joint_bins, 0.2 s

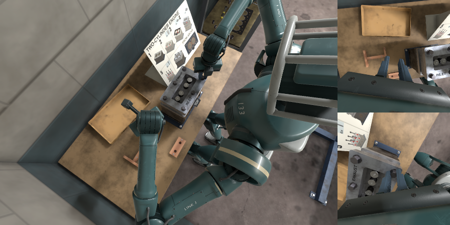R joints 125 33 -107 128 -65 75 142, 306 -91 222, 0 0 -100, -82 -58 0, 16. L joints 84 64 -55 125 -88 100 38, 403 243 281, 32 -13 -94, -36 -93 0, 25. Torso joints 354. Base. Camera 230 339 898, 17 -27 -95, -86 -52 -1

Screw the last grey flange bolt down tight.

131 127 125 128 129 126 155 0 128 128 128 128 128 128 128 59 128 128 128 128
